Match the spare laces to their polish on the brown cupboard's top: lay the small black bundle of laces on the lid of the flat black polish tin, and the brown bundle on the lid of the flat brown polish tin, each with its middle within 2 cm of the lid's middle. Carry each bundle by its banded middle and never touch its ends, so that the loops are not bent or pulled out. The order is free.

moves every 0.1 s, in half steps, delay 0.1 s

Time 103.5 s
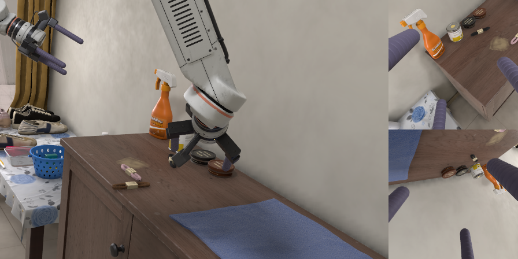C516 R516582502503560580406528483116e458464432 L417568617592540501497510401116e267515592

R483516575493472478500e506512561
R483514575493472478477e504514564
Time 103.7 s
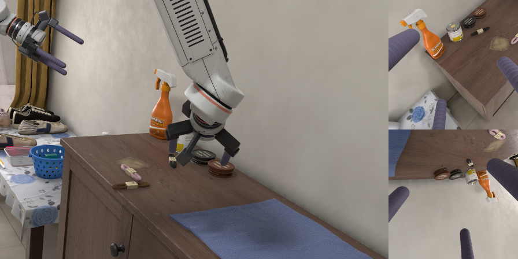C516 R514584511500562579411535472111e459466438 L416568617592540501497510401116e267515592

R485514577493474478500
R485516577491474477490
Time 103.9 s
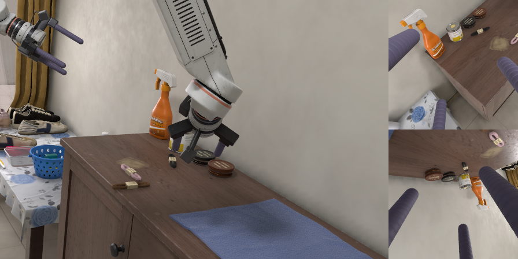C516 R512585520497564577418542462093e458467445 L416568617592540501497510401116e267515591

R485516575491474477500
R485514575493474478490e489520569
